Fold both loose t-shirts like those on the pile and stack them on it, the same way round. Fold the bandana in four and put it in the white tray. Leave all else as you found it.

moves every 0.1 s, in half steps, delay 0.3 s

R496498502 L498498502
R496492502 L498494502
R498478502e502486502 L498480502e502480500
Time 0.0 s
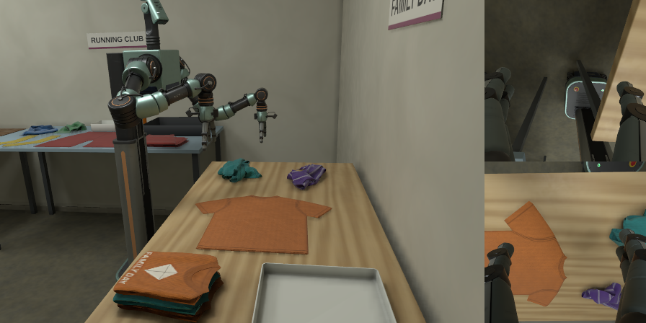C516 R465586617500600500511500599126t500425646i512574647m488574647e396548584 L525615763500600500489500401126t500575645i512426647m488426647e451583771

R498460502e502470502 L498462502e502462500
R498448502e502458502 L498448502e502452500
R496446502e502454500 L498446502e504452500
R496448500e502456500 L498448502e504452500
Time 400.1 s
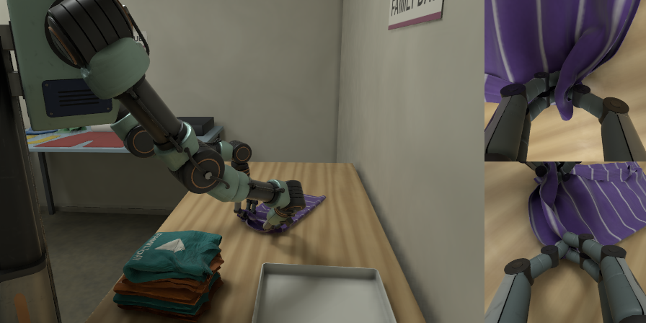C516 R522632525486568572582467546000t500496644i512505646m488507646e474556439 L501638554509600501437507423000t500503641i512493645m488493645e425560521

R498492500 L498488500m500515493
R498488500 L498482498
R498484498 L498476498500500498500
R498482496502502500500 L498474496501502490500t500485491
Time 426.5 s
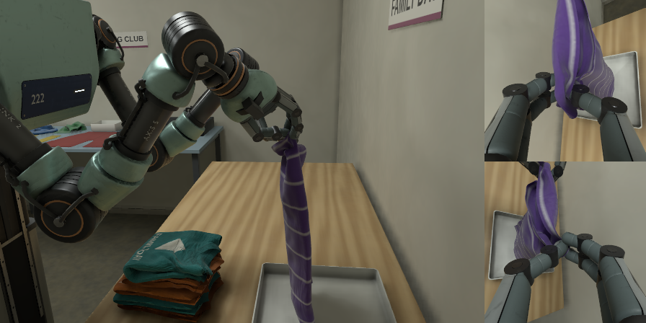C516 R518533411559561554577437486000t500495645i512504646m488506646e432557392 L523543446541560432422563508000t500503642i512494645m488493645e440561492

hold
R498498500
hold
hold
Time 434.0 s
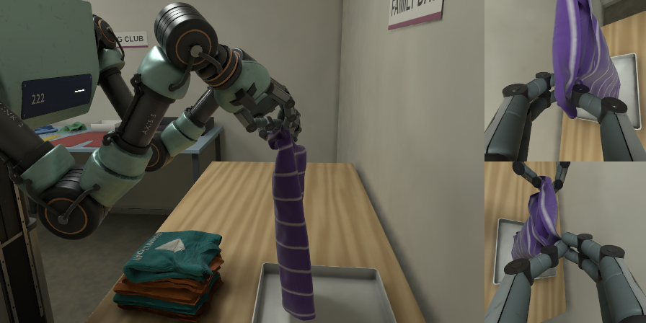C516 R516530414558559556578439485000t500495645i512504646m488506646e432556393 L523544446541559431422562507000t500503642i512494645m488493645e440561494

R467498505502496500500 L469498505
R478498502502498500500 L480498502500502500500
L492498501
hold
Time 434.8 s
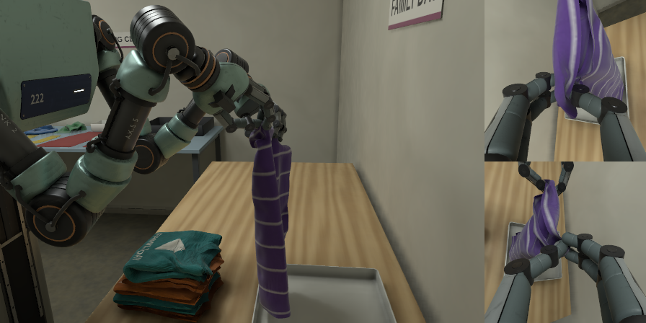C516 R508530415556558559578439486000t500495645i512504646m488506646e428559393 L516544447538559429421561508000t500503642i512494645m488493645e436564496

hold
hold
R498498500
hold
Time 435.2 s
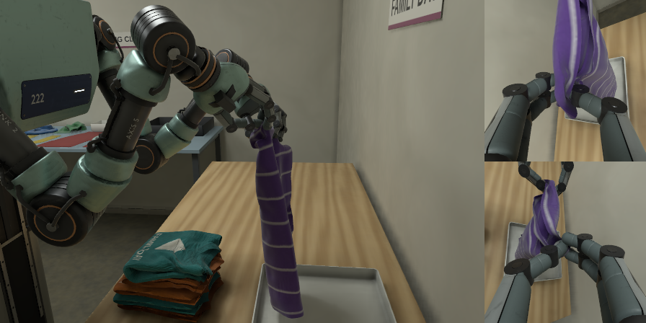C516 R508530415556558559578439486000t500495645i512504646m488506646e428559393 L516544447538559429421561508000t500503642i512494645m488493645e436564496

hold
hold
hold
hold
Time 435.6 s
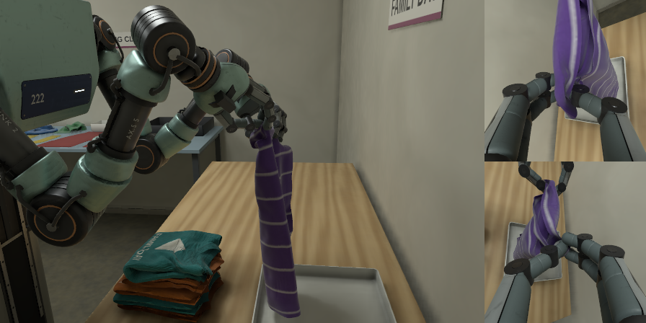C516 R508530415556558559578439486000t500495645i512504646m488506646e428559393 L516544447538559429421561508000t500503642i512494645m488493645e436564496

hold
hold
hold
hold
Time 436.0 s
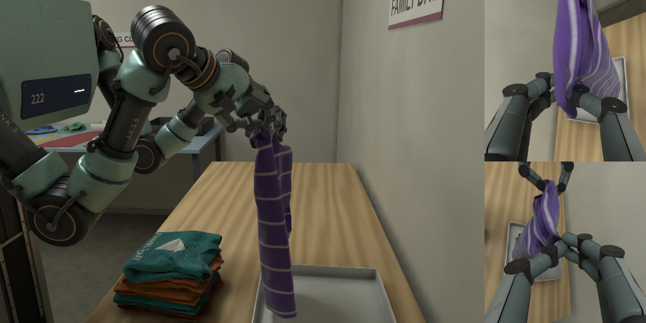C516 R508530415556558559578439486000t500495645i512504646m488506646e428559393 L516544447538559429421561508000t500503642i512494645m488493645e436564496

hold
hold
hold
hold
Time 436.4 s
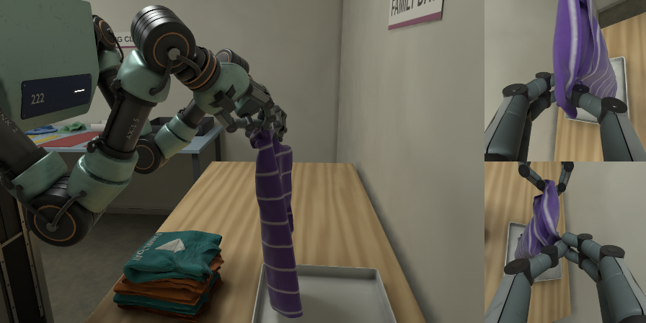C516 R508530415556558559578439486000t500495645i512504646m488506646e428559393 L516544447538559429421561508000t500503642i512494645m488493645e436564496

hold
hold
hold
R498506500 L498506500
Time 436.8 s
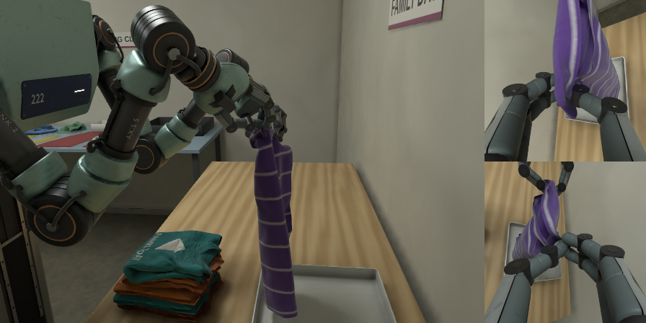C516 R508530415556558559578439486000t500495645i512504646m488506646e428559393 L516544447538559429421561508000t500503642i512494645m488493645e436564496

R498516500 L498512500
R496520500 L496516500
R496518500500498500500 L496514500
R498518500 L498516500
R500518500 L498516500502500498500
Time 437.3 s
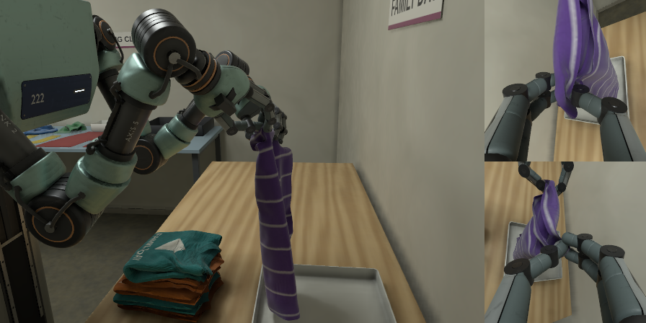C516 R508532415556558559578439486000t500495645i512504646m488506646e427560393 L516545447538559429421561508000t500503642i512494645m488493645e435564496

R502518500 L502516500
R506518499 L506516501502500500500
R510514497498500502500 L510514499502498502500
R516512498 L514512498502498500500
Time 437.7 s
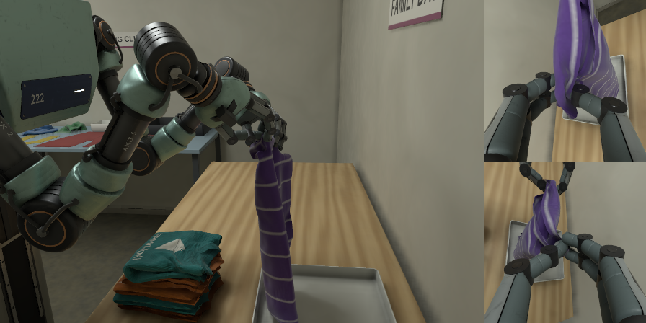C516 R508536415555558560579440487000t500495645i512504646m488506646e424561393 L516549447538559429421561509000t500503642i512494645m488493645e433565496

R520508498498502502500 L518508498502498500500
R521504496498504500500 L520506498504496498500
R523500496498504500500 L523502496
R525500497498504500500 L523500494502496498500
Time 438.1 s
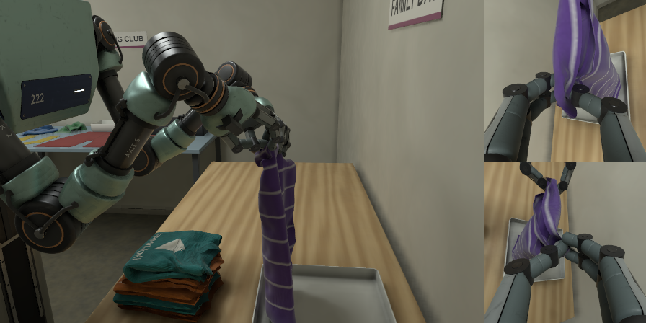C516 R510539415555559559579440487000t500495645i512504646m488506646e424561393 L518552447538560430421560509000t500503642i512494645m488493645e433565496

R528500497496504500500 L525500495502496498500
R528502497496504500500 L525502497502496498500
R526502497 L525500497502496498500
R525502497498504500500 L523502496502496498500
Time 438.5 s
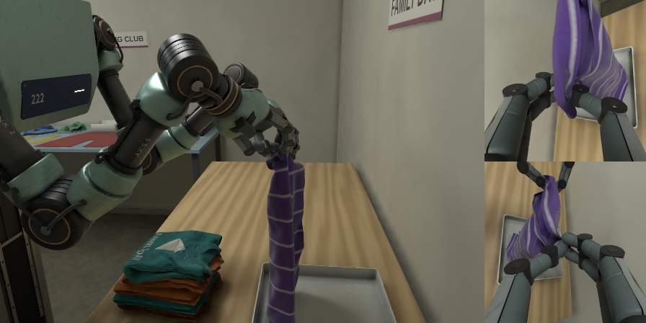C516 R516540414556560557579440486000t500495645i512504646m488506646e427560393 L523554446541562433421561508000t500503642i512494645m488493645e435564494

R523506496498504500500 L521506496504494498500
R521508496498504500500 L516508498
R519512496498504500500 L516510498502494498500
R518514498 L514512500502494498500
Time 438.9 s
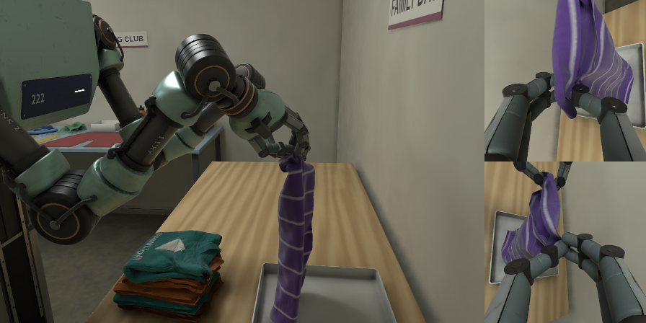C516 R522542413557562554579440485000t500495645i512504646m488506646e430558393 L529555446543562435421561507000t500503642i512494645m488493645e438562492

R510510499 L508508499
R502502498500502498500
hold
hold
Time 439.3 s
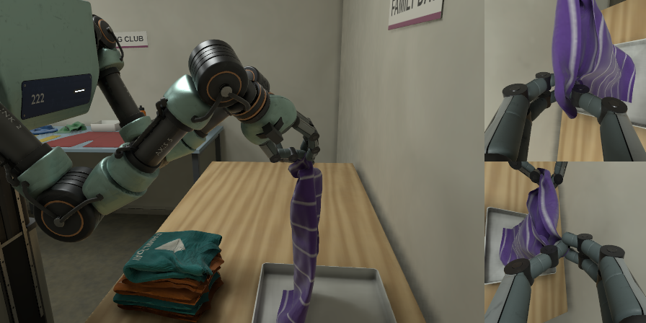C516 R527544412558562552578440484000t500495645i512504646m488506646e431557393 L533557445546563438422562505000t500503642i512494645m488493645e439561490

hold
hold
hold
hold
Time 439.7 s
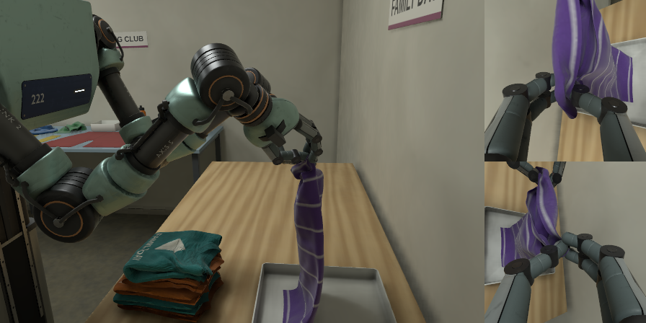C516 R527545412559562552578439484000t500495645i512504646m488506646e431557393 L534558445546564438422562505000t500503642i512494645m488493645e439561490

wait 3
R516520498498504500500 L514518498500496498500
R535542494496508498500 L533540493502494498500
R543554493496510498500 L541552492502492496500
R543552493496510498500 L541548492502492496500
R541550492498510498500 L539548492502492496500
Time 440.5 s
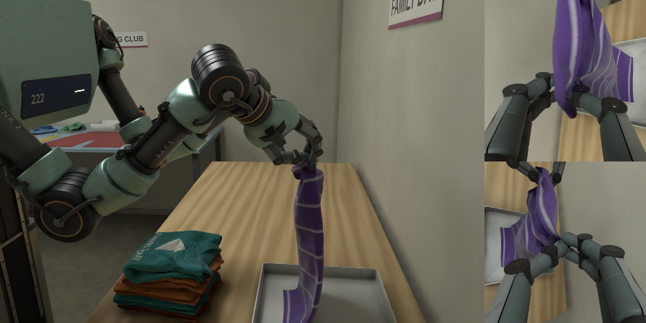C516 R529546412560562551578439483000t500495645i512504646m488506646e431557394 L535559445547563439422562504000t500503642i512494645m488493645e439561490

R539548492498510498500 L539546494502492496500
R539548492496510498500t500512494i500491496m500489495 L537546494502492496500
R539548492494510495500t500510495i500493497m500491496 L539544494502492496500
R543548493494510495500t500511494i500492496m500490495 L541546492503492494500
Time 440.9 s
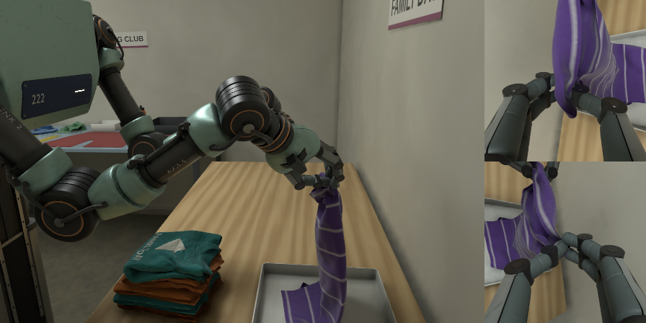C516 R537556410563563546576438480000t500495645i512504646m488506646e431557394 L543569444551564442423563502000t500503642i512494645m488493645e440561488

R543546493495510493500t500510495i500493497m500491496 L543544493501492492500
R547546493493510493500 L545546491501492492500
R547546493493510491500t500512494i500491496m500489495 L547544493501494492500
R547544493495510491500t500515492i500489495m500487494 L545544493503494492500
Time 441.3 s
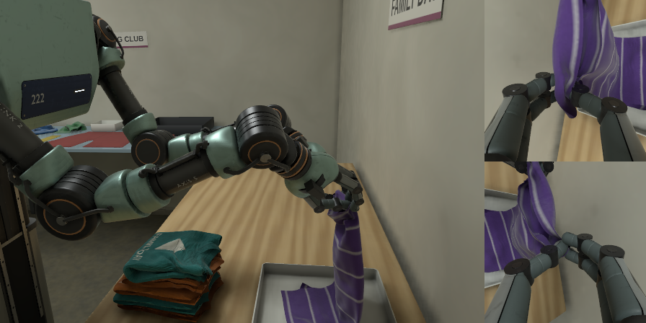C516 R546567409567562540573436476000t500495645i512504646m488506646e432556394 L552579442555563446424565499000t500503642i512494645m488494645e443559487

R545546493495508493500t500517491i500487494m500486493 L545544495503492492500
R541544492495508493500t500519489i500485493m500484492 L539540492501492492500
R535542492495508493500t500521487i500484491m500482490 L535540494501494492500
R523538494497506494500t500522486i500483490m500481490 L523534496503494492500
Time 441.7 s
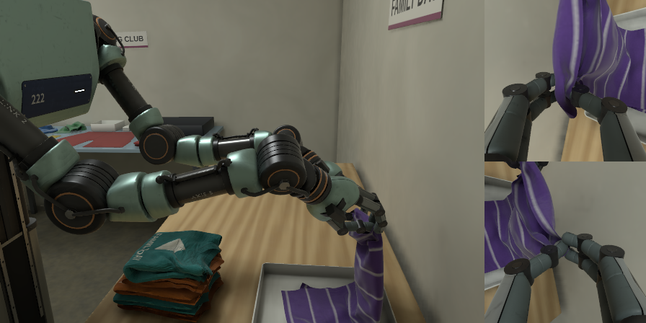C516 R558578407573560532568431474000t500495645i512504646m488506646e436554394 L563590441562560450428570496000t500503642i512494645m488494645e449555487

R512536497497506494500t500520488i500485492m500483491 L512530497503494494500
R496534500498504500500t500514493i500490495m500488495 L496524498502496500500
R482532502499500506500t500510496i500493497m500492497 L486520502501500506500
R467528505501498510500 L471518505501502510500
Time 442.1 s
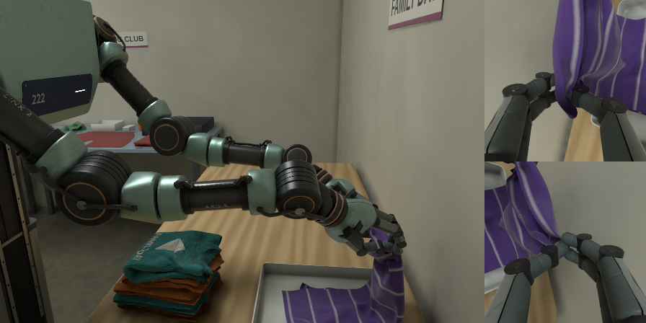C516 R565587405577558526564428473000t500495644i512504646m488505646e441550393 L571598439566558453432573493000t500503642i512494645m488494645e455549486

R457528505501498510500m500491496 L465516506501502510500
R453528507501498510500t500510495 L459514504501502510500
R453528507501498510500 L459516504501502510500
R455530505500496514500 L461520504503502512500
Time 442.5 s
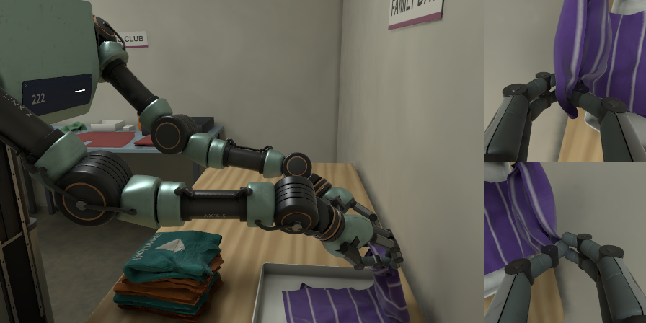C516 R564595405576560525565429473000t500495645i512504646m488506647e439551393 L569604439566560455430571493000t500503642i512494645m488494645e456549485

R455534505502496518500 L463524506502504514500
R457536505502496518500 L465526506502504516500
R457540505502496518500 L465528506502504516500
R455540505502494518500 L461530506504502517500
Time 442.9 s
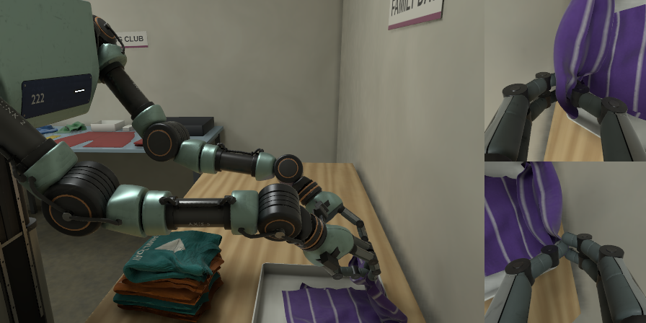C516 R554602407570566527571435474000t500495645i512504646m488506647e433555394 L561608440560566455425566495000t500503642i512494645m488494645e450553486

R455538505502494520500 L461530506504502515500
R453540505502496520500 L459530506502504514500
R455538505500496518500 L461530506502504516500
R455540507500496520500 L461532506504504519500
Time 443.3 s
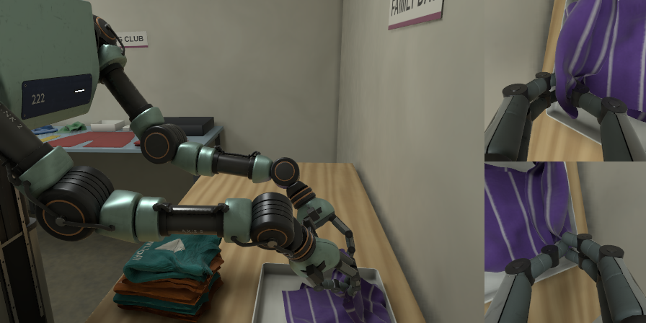C516 R546610408560574530580445475000t500495645i512504646m488506647e431557394 L554615441551573455418557498000t500503642i512494645m488494645e448555486

R457538507502496522500 L463530506506502519500
R459536506502496522500 L463528506506502517500
R459534504500496522500 L461528504504504517500
R459536506500494522500 L459528506504504519500
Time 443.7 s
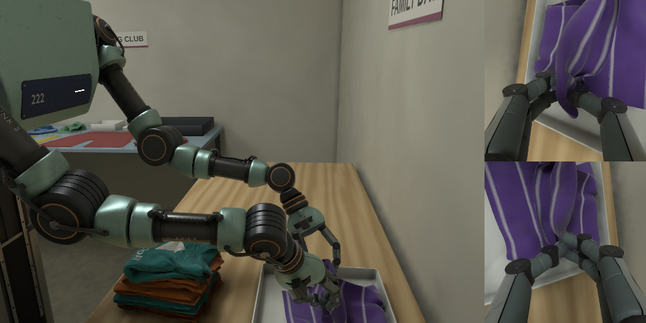C516 R536619409548582532588457478000t500495645i512504646m488506647e429558394 L546622442541579455411546501000t500503642i512494645m488494645e447556487

R459536508500494522500 L461528506506502519500
R459534508502496522500 L463528506506502517500
R461532506502496520500 L465524504504504517500
R475520503501498512500 L475514503503502510500
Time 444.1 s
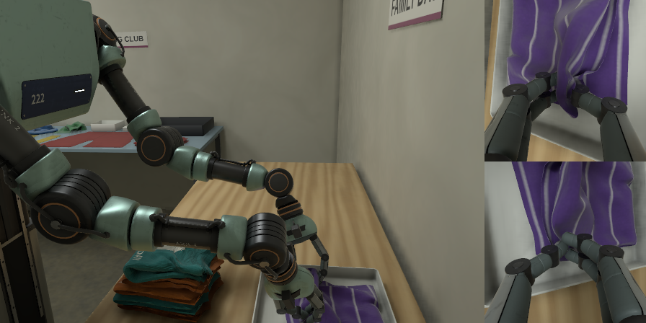C516 R527627410533588533594472480000t500495645i512504646m488506647e430558393 L538628444530586457406535505000t500503642i512493645m488494645e446557487

hold
hold
hold
hold
